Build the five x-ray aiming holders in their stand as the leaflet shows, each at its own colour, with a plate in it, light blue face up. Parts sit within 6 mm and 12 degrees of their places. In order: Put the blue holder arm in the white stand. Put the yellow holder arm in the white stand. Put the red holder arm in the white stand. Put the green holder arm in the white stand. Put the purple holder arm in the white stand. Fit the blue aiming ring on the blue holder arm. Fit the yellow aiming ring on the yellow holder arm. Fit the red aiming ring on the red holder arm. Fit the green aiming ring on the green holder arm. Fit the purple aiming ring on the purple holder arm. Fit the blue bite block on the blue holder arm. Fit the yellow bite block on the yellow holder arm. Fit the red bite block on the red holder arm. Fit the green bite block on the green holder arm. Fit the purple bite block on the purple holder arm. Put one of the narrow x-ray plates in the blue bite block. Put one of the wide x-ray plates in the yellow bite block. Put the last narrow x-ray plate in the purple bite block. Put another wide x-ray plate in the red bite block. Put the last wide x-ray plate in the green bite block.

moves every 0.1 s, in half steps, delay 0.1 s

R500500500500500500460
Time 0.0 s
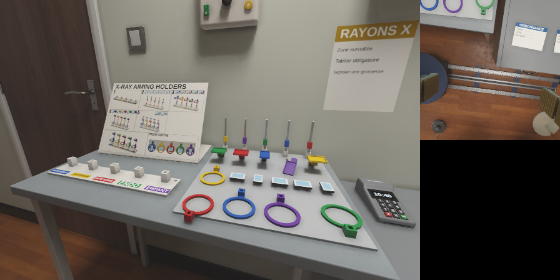C518 R560501269500600500595500469176e487324264

R500500513500500500460
R500500533500500500460
R503500559500500500460
R503500582502500499460
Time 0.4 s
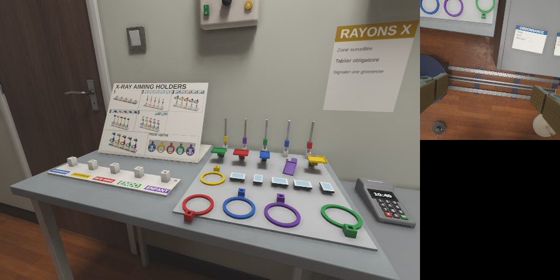C518 R560501276500600500595500469138e487324267

R503498599504498499460
R504498606504498499460
R502498607506498498460
R501498608507498499460
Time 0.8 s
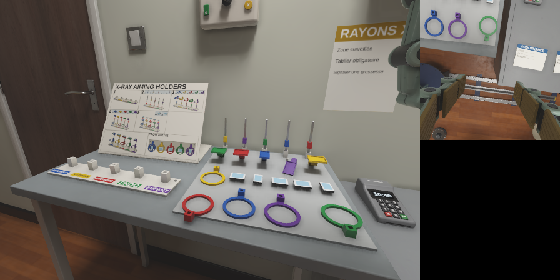C518 R560501302501600501595499470073e487325279

R502496607507498499460
R505500608507500499465
R503500609509500498500
R503498609509498498500
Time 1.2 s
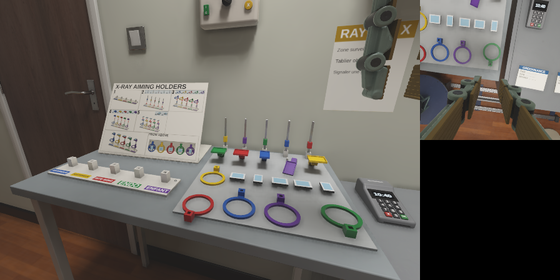C518 R561500323501600504596500470031e487328291

R503500609509498498500
R503502609
R502502607507498499500
R503504609509498498500
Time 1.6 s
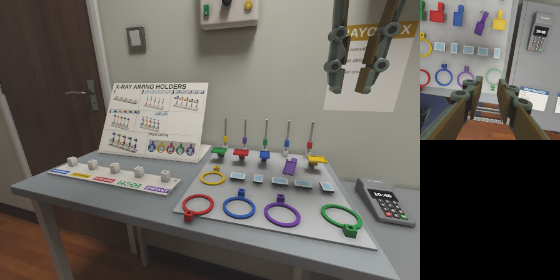C518 R562500346502600506596500472031e487332303

R505506608
R503506609
R503506609509498498500
R505508608
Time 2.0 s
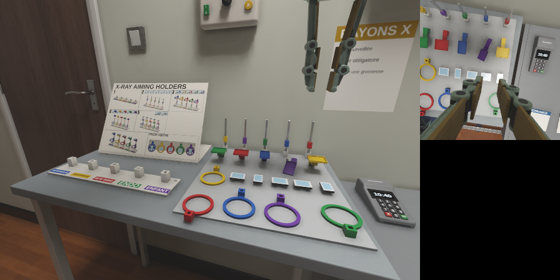C518 R563502373502600509596500473031e488338316

R505510608
R503512609508500497500
R503510599
R504506583508498497500
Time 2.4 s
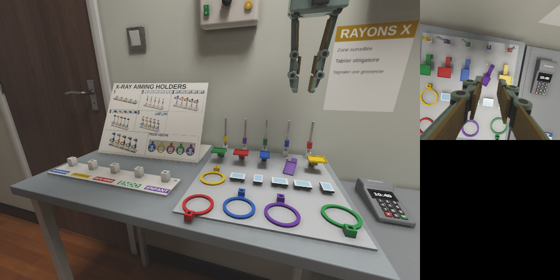C518 R564504395503599511596500473031e489345328

R503506566
R502504542
R501502524
hold
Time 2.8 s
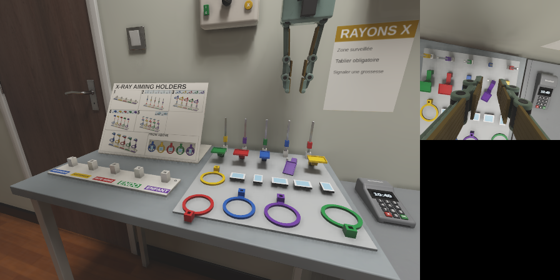C518 R564505404504599512596500473031e489349334

hold
R502500499503500500500
hold
hold
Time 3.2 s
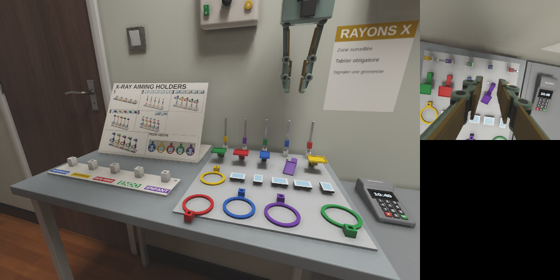C518 R564505404504599513596500474031e489349333

R500504500
R500512500e499512498
R500524500e499524498
R500536500e500536500
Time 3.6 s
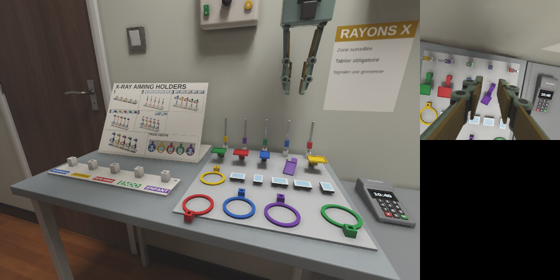C518 R564508404504599513596500474031e489352333

R500544500e501542502
R500552500e502546503
R500550500e501544502
R500542500e500542500
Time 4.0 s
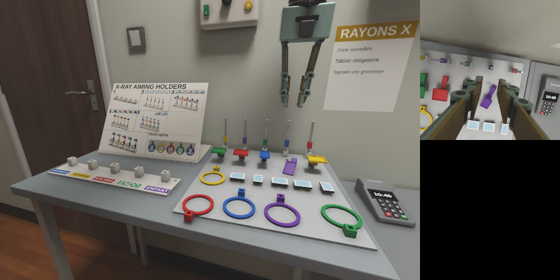C518 R564520404504599513596500473031e490362333

R500540500e499540498
R500540500e500540500
R500542500e500540500
R500538500e499538498
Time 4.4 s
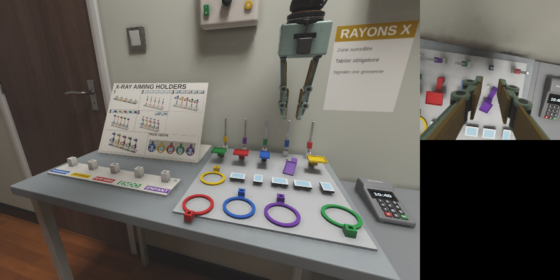C518 R564527404504599513596500473031e490371333

R500538500e499538498
R500538500e500540500
R500542500e500540500
R500538500e500538500
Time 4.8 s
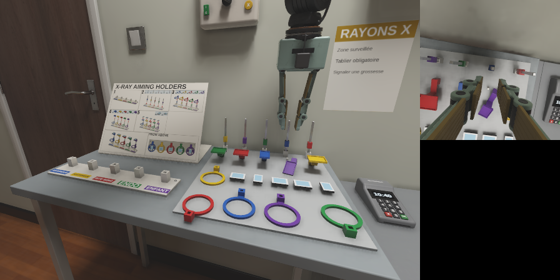C518 R564536404504599513596500473031e490379333

R500536500e499538498
R500540500e499540498
R500540500e499540498
R500530500e496536498
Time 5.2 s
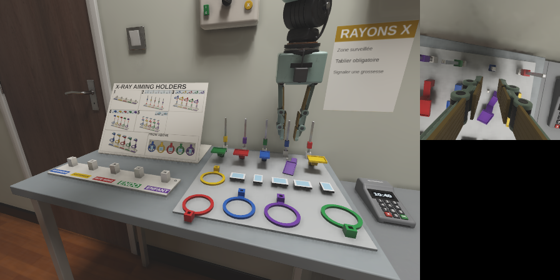C518 R564546404504599513596500473030e490388333

R500516500e496522498
hold
hold
hold
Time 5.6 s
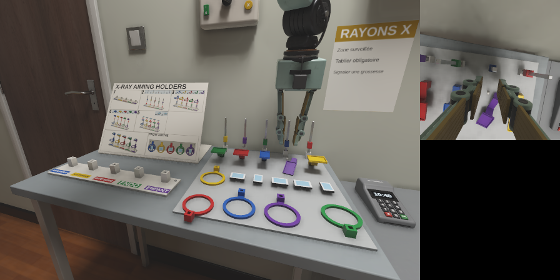C518 R564547404504599513596500473031e489391333

hold
hold
R503510513
R508518527
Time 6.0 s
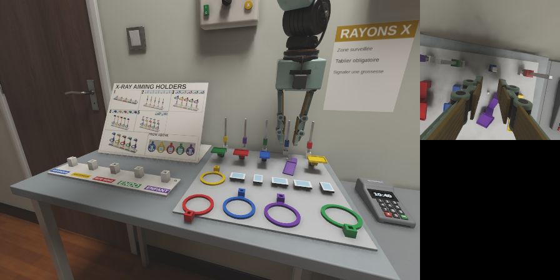C518 R565548406504599514596500473031e489392334

R510524533
R508520529
R507514522
R505510514
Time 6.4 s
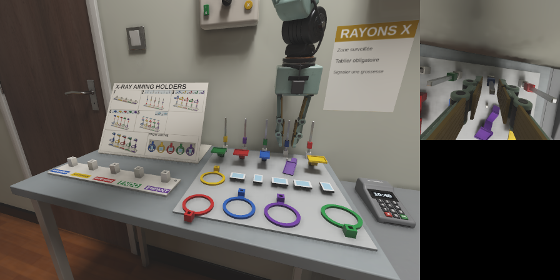C518 R566552411503599513596500474031e492398339

R502504506
hold
hold
R500500500502500499470
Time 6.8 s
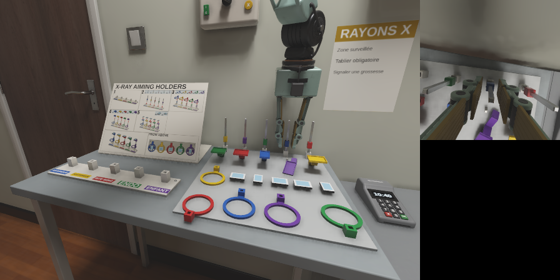C518 R567552412504599513596500473031e492398339

hold
hold
hold
hold
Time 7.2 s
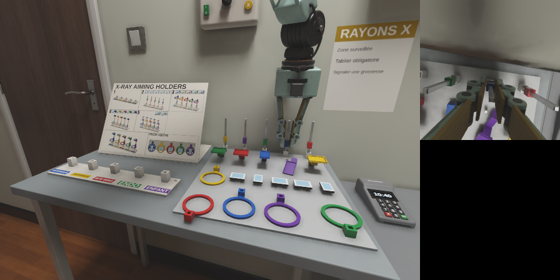C518 R567552412504599514596500473013e492398339

hold
hold
hold
R500480500
R499462498
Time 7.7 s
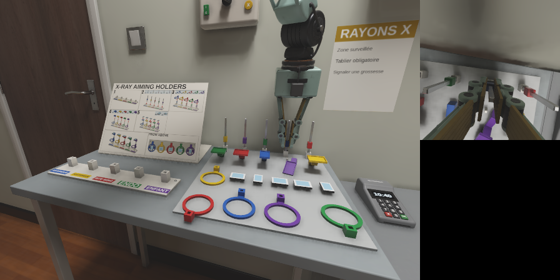C518 R567552412504599514596500474013e491397338

R491454495
R481460489
R460456478
R440450465
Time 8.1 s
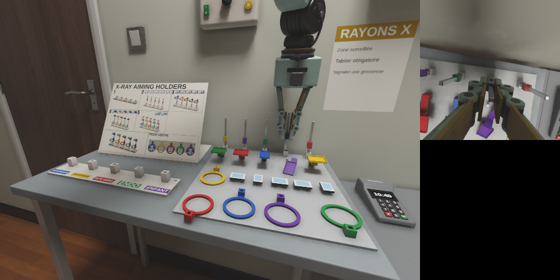C518 R562541409505599514596499473013e486389334

R427444458
R420442456
R414444458
R413450459
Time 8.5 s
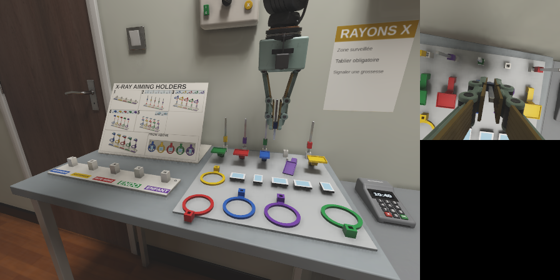C518 R547530401506599516596498473013e471373324

R406456464496500505500
R400464469
R395474475
R394482481496500505500
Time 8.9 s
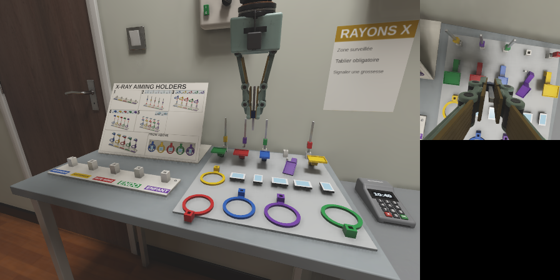C518 R523521393506599515596498473013e455361316

R392494488
R389504495496500505500
R389510500
R390516505
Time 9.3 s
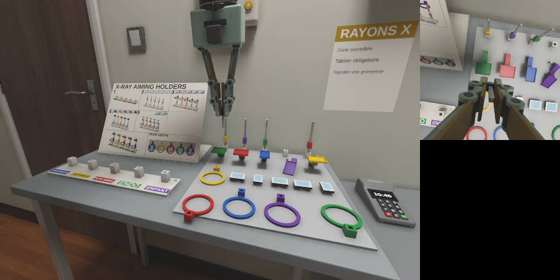C518 R499521392506599514596498472013e441355314

R391518506
R392520508
R392518508501502504500
R391518506
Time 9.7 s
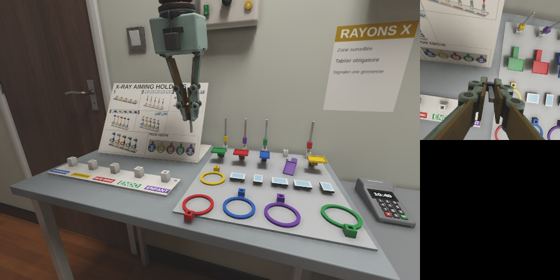C518 R475525393506599514596498471013e431352315

R390520505
R391520506
R391520506
R391518506499500506500
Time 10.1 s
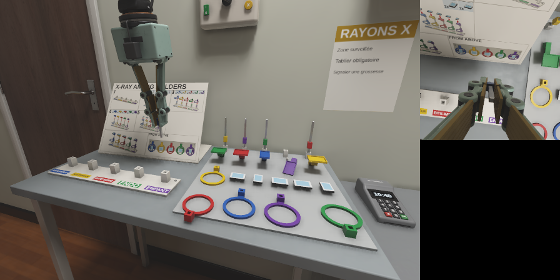C518 R454528395507599514596498471013e420351317

R389520507
R391520506
R391520506
R390520505499500506500
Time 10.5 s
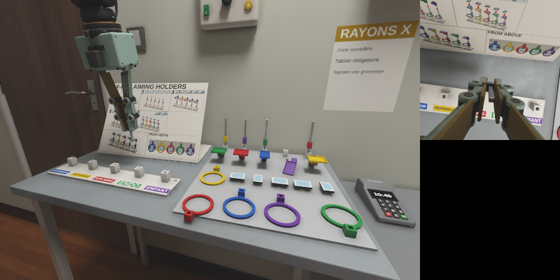C518 R427533396506599514596498470013e409351320

R391520503
R390522502
R389524500
R392524498
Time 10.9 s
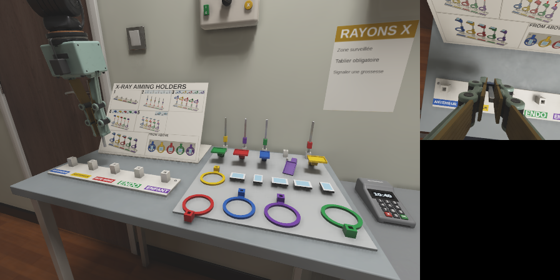C518 R406537397507599514595498470013e397353325

R405522495
R418520495499500506500
R439516497
R460510498
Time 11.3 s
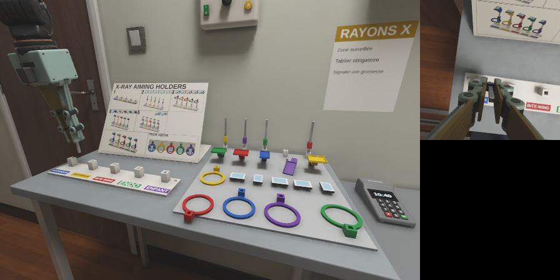C518 R387541396506599514595498470013e388355328

R482506499
hold
hold
hold
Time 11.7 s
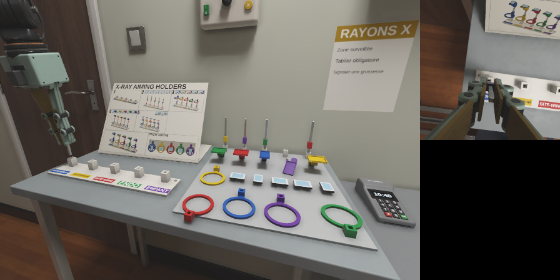C518 R384542396504599513595500470013e387355329

R500508503
R498516504
R498520504
R498520501502498499500
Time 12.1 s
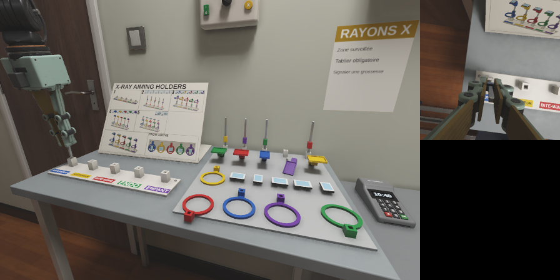C518 R383545396504599513595500470013e387357332

R500524500503492500500
R500530500501486502500
R501526502498490501500
R501518502
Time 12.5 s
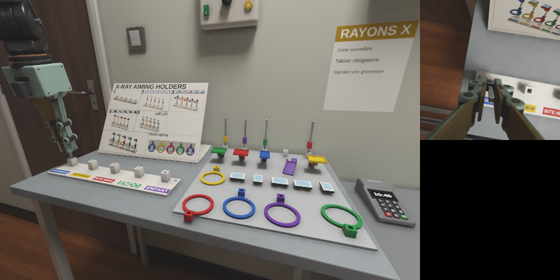C518 R383551396503599514597501477013e387360337

R500508500
R500502500502498499500
hold
R500500500500500500500
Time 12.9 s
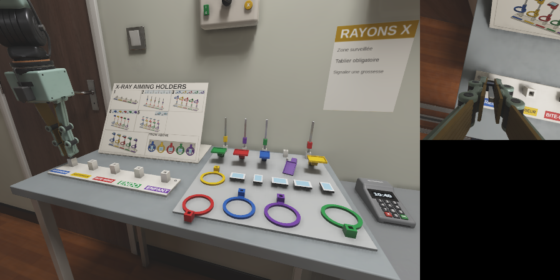C518 R383552396503599514597500478013e386360338

hold
hold
R500500500500500500517
hold
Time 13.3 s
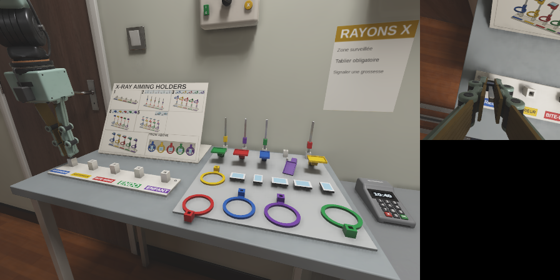C518 R383552396503599514597500477013e386360338

hold
hold
hold
hold
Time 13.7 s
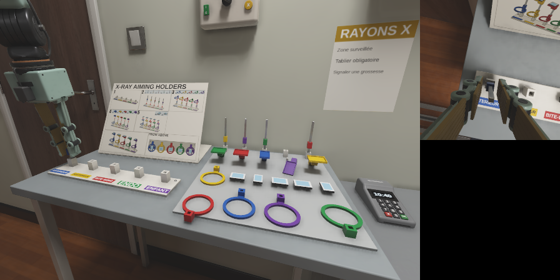C518 R383552396503599514597500477030e386360338

R500498497
R497490482
R493478465
R499462443
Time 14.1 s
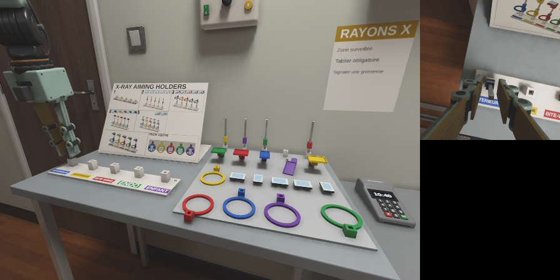C518 R382550393503599514597500477030e386358334

R512452430
R541452438
R571462458
R595476482
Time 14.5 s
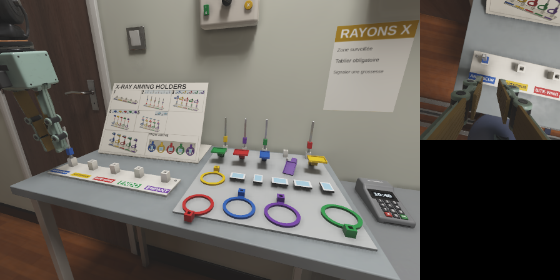C518 R388541381503599516597501478030e392349317

R605486502
R609494517496502498500
R608496522
R611498525
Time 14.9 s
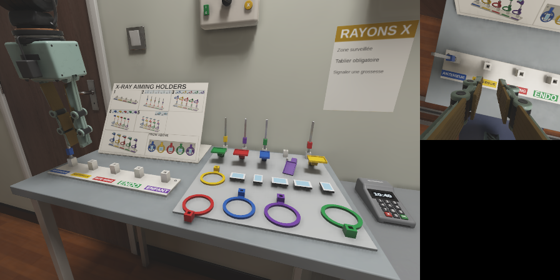C518 R414537382501599514597503477030e405349316

R610500524
R612498524501504494500
R612498524
R611500523
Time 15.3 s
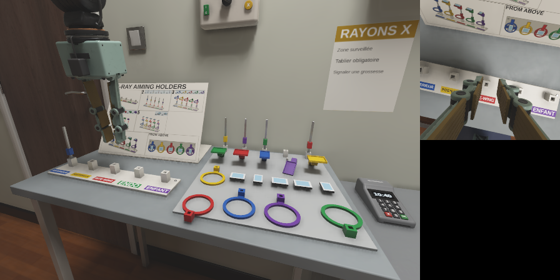C518 R437537387500599514597503476030e418352318

R610500524
R611500523
R611500523
R612498524
